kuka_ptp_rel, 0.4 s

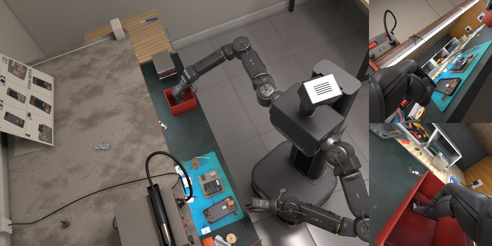R joints 82 116 -91 104 82 -45 16, 332 -616 63, 0 0 -100, 92 -40 0, 0, tips 11 31 106, 15 41 105, 5 38 52, -8 36 47, -18 35 43. L joints 45 63 -63 132 21 -24 47, 466 79 82, 42 -45 -79, -54 57 -62, 0, tips 18 -37 68, 15 -38 104, 5 -37 63, -8 -34 56, -19 -32 50. Torso joints 559. Base. Camera 790 431 1657, -20 -48 -85, -78 61 -16

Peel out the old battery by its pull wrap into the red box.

R: PTP_REL {A1 -2.22, A2 -1.16, A3 -1.90, A4 -1.73, A5 2.87, A6 1.69, A7 -3.82}
R: GRIP(0.4)
R: SET_thumb({thumb_x -1.5, thumb_y -15.8, thumb_z 5.2})
R: SET_index({index_x -3.2, index_y 15.7, index_z 7.0})
R: SET_middle({middle_x 0.0, middle_y 0.0, middle_z 2.7})
R: SET_ring({ring_x 0.4, ring_y 0.1, ring_z 1.5})
R: SET_little({little_x -0.4, little_y -0.1, little_z 1.7})
L: PTP_REL {A1 0.56, A2 0.13, A3 -0.09, A4 0.20, A5 0.57, A6 -0.23, A7 -0.08}
SET_torso({t1 -2.8})
